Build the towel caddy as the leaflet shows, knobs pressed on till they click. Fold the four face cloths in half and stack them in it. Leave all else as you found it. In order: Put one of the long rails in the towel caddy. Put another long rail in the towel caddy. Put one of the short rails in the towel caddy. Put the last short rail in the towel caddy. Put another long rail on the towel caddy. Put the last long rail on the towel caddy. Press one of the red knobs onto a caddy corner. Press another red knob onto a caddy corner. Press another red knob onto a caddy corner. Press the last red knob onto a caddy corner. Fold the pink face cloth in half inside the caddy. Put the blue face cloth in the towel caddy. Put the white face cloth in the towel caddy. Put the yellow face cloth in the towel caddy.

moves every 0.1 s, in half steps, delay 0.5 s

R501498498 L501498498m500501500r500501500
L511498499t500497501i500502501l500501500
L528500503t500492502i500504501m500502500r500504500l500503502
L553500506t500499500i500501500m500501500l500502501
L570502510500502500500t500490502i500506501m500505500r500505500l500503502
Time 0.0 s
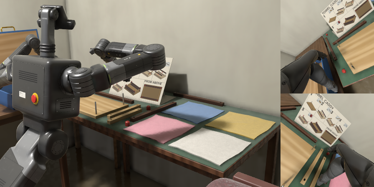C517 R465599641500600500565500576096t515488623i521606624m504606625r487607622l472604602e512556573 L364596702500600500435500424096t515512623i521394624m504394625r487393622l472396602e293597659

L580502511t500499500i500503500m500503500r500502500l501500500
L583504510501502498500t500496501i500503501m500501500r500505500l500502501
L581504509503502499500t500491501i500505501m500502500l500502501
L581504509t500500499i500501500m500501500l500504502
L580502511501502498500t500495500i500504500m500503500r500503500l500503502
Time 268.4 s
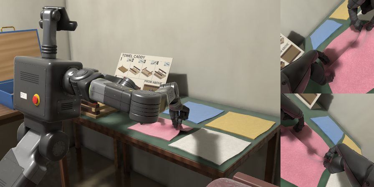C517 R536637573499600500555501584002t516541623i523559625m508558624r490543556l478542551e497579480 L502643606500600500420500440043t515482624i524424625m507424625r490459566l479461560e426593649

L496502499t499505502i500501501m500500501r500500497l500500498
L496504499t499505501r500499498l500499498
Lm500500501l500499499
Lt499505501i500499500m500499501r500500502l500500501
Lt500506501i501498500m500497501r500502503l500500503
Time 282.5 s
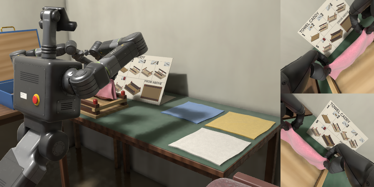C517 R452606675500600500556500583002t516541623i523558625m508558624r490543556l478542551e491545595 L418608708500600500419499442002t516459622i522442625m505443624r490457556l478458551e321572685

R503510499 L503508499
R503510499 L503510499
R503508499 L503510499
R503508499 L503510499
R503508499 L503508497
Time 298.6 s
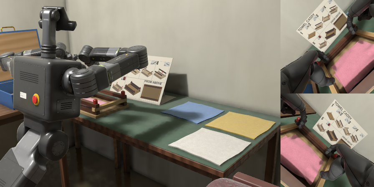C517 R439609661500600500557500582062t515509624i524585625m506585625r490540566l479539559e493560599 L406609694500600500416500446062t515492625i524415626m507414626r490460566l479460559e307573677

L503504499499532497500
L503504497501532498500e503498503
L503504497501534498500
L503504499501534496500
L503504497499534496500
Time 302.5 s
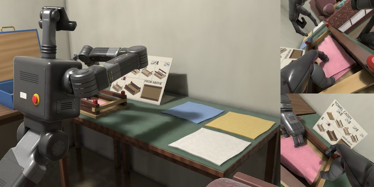C517 R439609661500600500557500582062t515509624i524585625m506585625r490540566l479539559e493560599 L409637696508599492429512569062t516492624i524415626m507414626r490460566l479460559e323583686

L507500504
L507500504
L507500504
L509500505t497500500
L509500505
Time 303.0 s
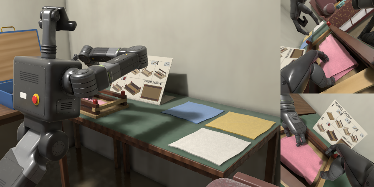C517 R439609661500600500557500582062t515509624i524585625m506585625r490540566l479539559e493560599 L411637698508599492429512569063t516492624i524415626m507414626r490460566l479460559e325583687

hold
hold
hold
L501494496
L502488494
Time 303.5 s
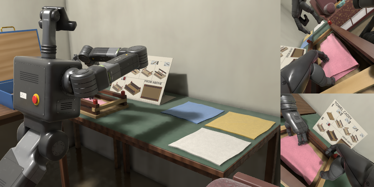C517 R439609661500600500557500582062t515509624i524585625m506585625r490540566l479539559e493560599 L413637699508599492429511569062t516492625i524415626m507414626r490460566l479460559e327584687

L502480488t500501500m500501500
L501478484504500501500t501495500i499502500m500503500r500500499l500500499
L499482477507502504500t502500500i500500499m499500500r500500499l500501500
L498490474508502507500t501497500i500501500m500502500
L498496472508500509500t501502500i500499500m500498500r500500501
L500498473508500509500
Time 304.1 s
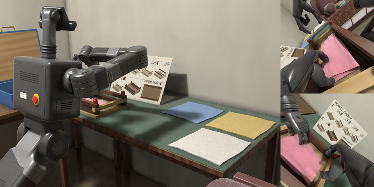C517 R439609661500600500557500582062t515509624i524585625m506585625r490540566l479539559e493560599 L414636700508599492429512569062t513492625i524415626m507414626r490460566l479460559e328583688

L500502473506500506500
L500506473504500506500
L499508479
L500508487
hold
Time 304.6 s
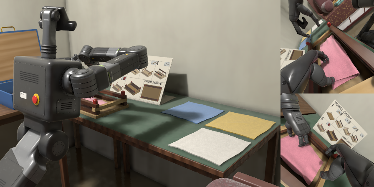C517 R439609661500600500557500583062t515509624i524585625m506585625r490540566l479539559e493560599 L414633695504600497429505570059t515490625i524415626m506416626r490460566l479461559e326582687

hold
hold
hold
hold
L501500496
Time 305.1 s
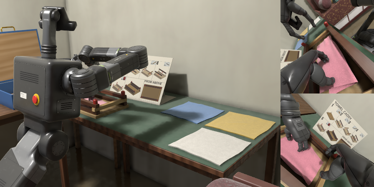C517 R439609661500600500557500582062t515509624i524585625m506585625r490540566l479539559e493560599 L413635690500600500429500570062t515491625i524415626m506414626r490460567l479461559e326582687

hold
L499500497
L499500497
hold
L501500498
L501500498
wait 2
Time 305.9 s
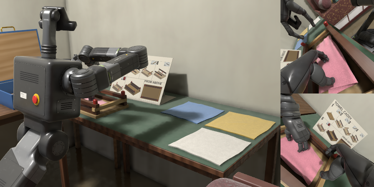C517 R439609661500600500557500582062t515509624i524585625m506585625r490540566l479539559e493560599 L413636690500600500429500570062t515491625i524415626m506414626r490460567l479461559e326582687

hold
L497500495
L494500494m500501500
L492498493
L492498493
L492500493
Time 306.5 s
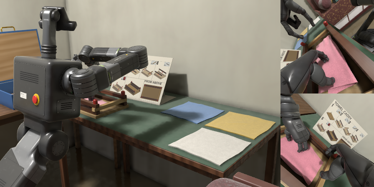C517 R439609661500600500557500582062t515509624i524585625m506585625r490540566l479539559e493560599 L413636690500600500429500570062t515491625i523415626m506414626r490460567l479461559e326582687

L492500493m500500499
L492498493t500501499
L492498493
L492498493i501499500
L492500493t500501500
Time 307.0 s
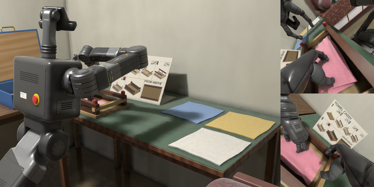C517 R439609661500600500557500582062t515509624i524585625m506585625r490540566l479539559e493560599 L412636689500600500429500570062t515491625i523415626m506415626r490460567l479461559e324582686

hold
hold
Lm500500501
hold
hold
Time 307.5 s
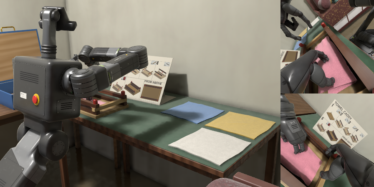C517 R439609661500600500557500582062t515509624i524585625m506585625r490540566l479539559e493560599 L410637688500600500429500570062t515492624i524415626m506415625r490460567l479461559e322582685

L500486500502494501500t500499500i500501499m500501500
L499474502503486499500t500497501i500502500m500503500
L499466504503478497500t500494501r500500499
L498468506503472497500t501488499i499504500m500505499r500500497l500499498
L497476510505470497500t500499500i500502500m500502500r500500499l500500501
L496484511505468497500t500498500i500503500m500503500l500500501
L498488512505470497500t499504500m500501500r500500501
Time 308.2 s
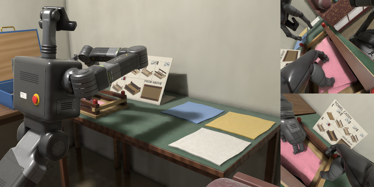C517 R439609661500600500557500582062t515509624i524585625m506585625r490540566l479539559e493560599 L409635688500600500427499568062t515492624i524415625m506415625r490460567l479461559e321581685

L498490512505470497500t499500500i500502500m500502500
L496494511505470497500t500497500i500502500
L496494511505470497500t500498500i500502500m500502500
L496496511505468497500t501496500i500502500l500500499
L499494510506468496500t500499500i500502500m500502500l501500500
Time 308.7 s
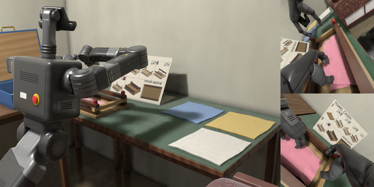C517 R439609661500600500557500583062t515509624i524585625m506585625r490540566l479539559e493560599 L409630691502600504412499547051t515485625i524419625m506420625r490460565l479461560e315579682

L499496510505470497500t500497500
L496494511505470497500t500493499i500504500m500504500r500499498l500499498
L496494511505470497500t500499500i500501500m500501500r500500501l500499500
L498496512505468497500t500495500i500503500m500503500r500500499l500500499
L498496512505468497500t500502500i500501500m500501500r500500501l500500501
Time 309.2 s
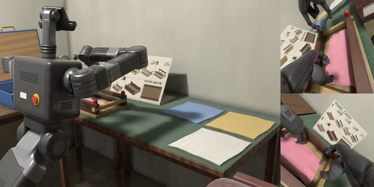C517 R439609661500600500557500582062t515509624i524585625m506585625r490540566l479539559e493560599 L408629695502600509402500521046t515483624i524422625m506422625r490460566l478461559e310578679

L498498512505472497500t500502500
L498498506503482497500l500500501
Lm500499500
hold
L501498498
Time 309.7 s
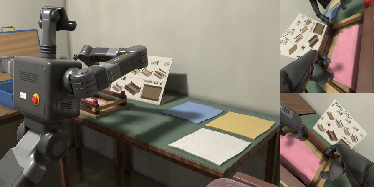C517 R439609661500600500557500582062t515509624i524585625m506585625r490540566l479539559e493560599 L407628698501599513400502494038t515478624i524425625m506425625r490460565l479461559e307577677

hold
L500498500500496500500t500498500i500501500m500501500
L501500503502490501500t500493499i500503499m500503499r500500499l500500498
L500502506502484501500t500498500i500501500m500501500r500500501l501500500
L500502506503482499500t500495500i500503500m500502500r500500499l500500499
L500504506503486499500t500503501i500500501m500500501r500500501l500500501
L500506506502490501500
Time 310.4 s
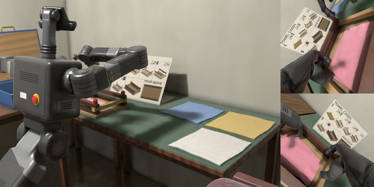C517 R439609661500600500557500582062t515509624i524585625m506585625r490540566l479539559e493560599 L407628700501599515402504483040t515481624i524426625m506425625r490460566l479461559e306577676

L501508504502492501500t500503500i500499500
L499508504502492501500
L499508502502492501500
L501508504502492501500
L501508504502494501500
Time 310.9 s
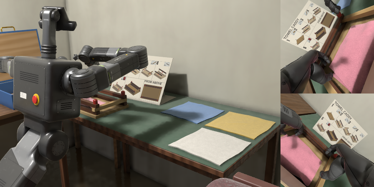C517 R439609661500600500557500582062t515509624i524585625m506585625r490540566l479539559e493560599 L407629702500599517404505471033t515476624i524428625m506427625r490460565l479461559e306578676

L501508504500494500500
L499508502
L500508500500496500500
L501508498502498501500
L501510498
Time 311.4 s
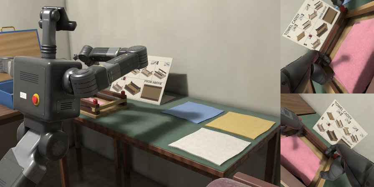C517 R439609661500600500557500582062t515509624i524585625m506585625r490540566l479539559e493560599 L407632704498598518407505465037t515479624i524427625m506427625r490460566l478461559e307578677

L501510498e504498501
Le504496501
hold
hold
hold
